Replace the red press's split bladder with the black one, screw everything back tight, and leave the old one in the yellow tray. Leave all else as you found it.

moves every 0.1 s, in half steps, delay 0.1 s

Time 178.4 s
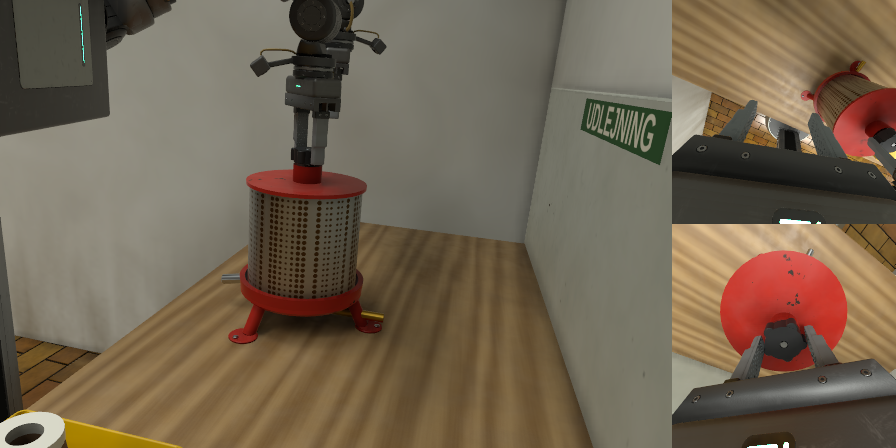C516 R490533463500600500452500588069e460446412 L498519523500600500502500400072e452434562

R500498500500492500500
R500498500500452500500
R500500500502410499500e489476506
R498500501502390499500
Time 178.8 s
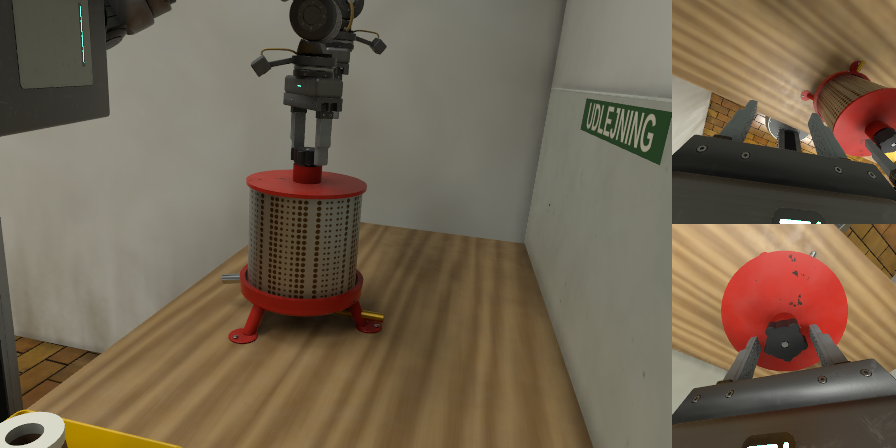C516 R490533463500600500440500580069e459446412 L498519523500600500502500400072e452434562

R498498501500386500500
R499498503500386500500
R501500502500386500500e486474515
R500500500500386500500
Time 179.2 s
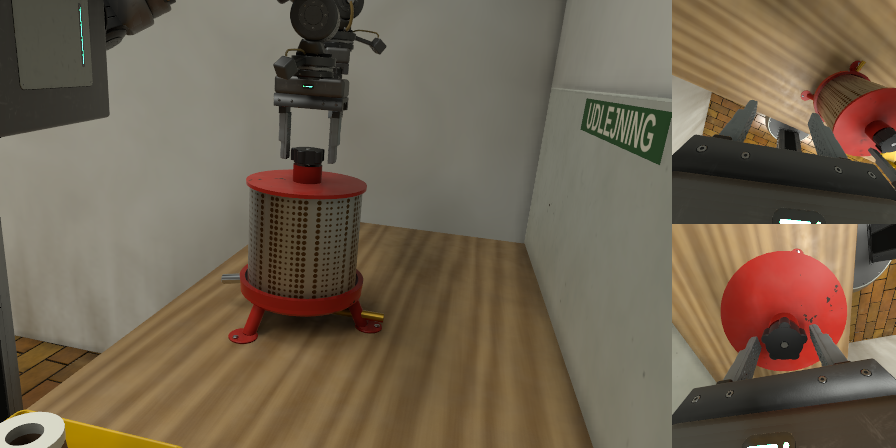C516 R490533463500600500400500501069e456439415 L498519523500600500502500400072e452434562

R499500498499386498500
R498500501502386499500
R500498500500386500500e493488504
R500498500500384500500e498496501
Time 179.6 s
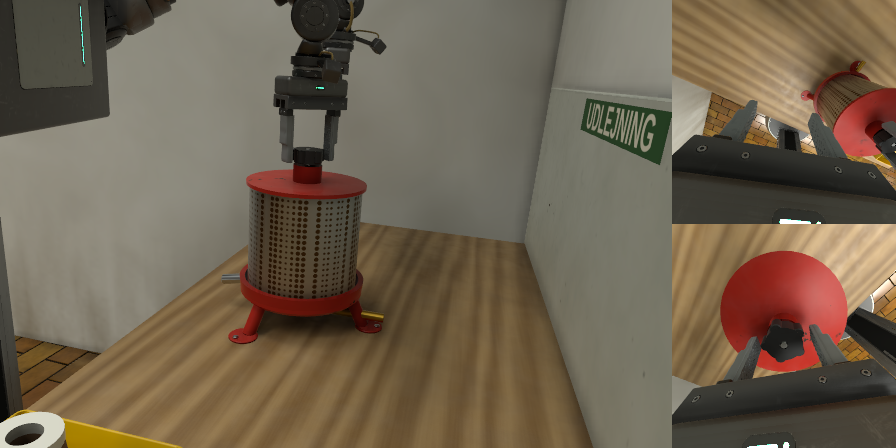C516 R490533463500600500432500426069e454435417 L498519523500600500502500400072e452434562

R502500499500386500500e501502497
R500500500500384500500e503504495
R500500500500386500500
R500500500500386500500e497498499
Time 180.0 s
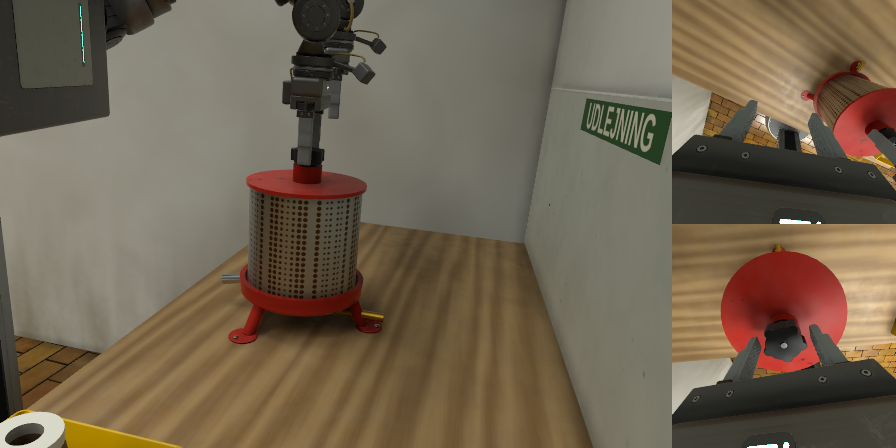C516 R490533463500600500509500400069e454435417 L498519523500600500502500400072e452434562

R500500500502384499500e501502496
R500500500502384499500e503502495
R499500498500386500500e499498498
R499500498500384500500e500500500
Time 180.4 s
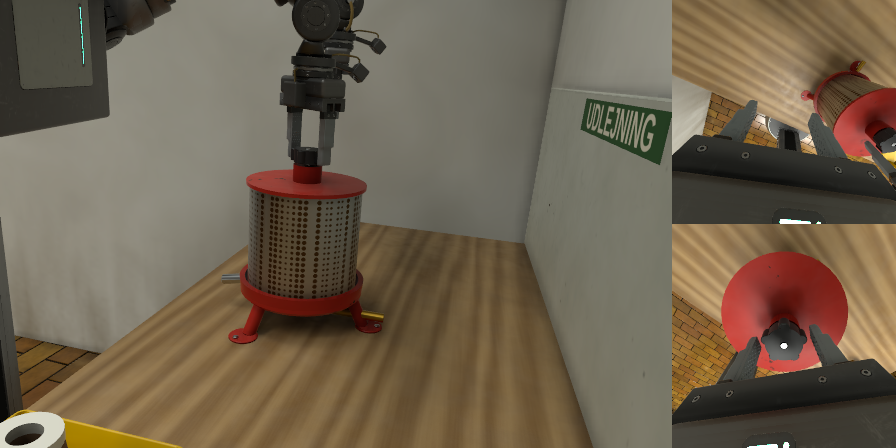C516 R490533463500600500580500440069e454435417 L498519523500600500502500400072e452434562

R500500500500384500500e500500500
R500498500499386498500e500498500
R498500501500386500500e498498501
R500500500500386500500e498498501
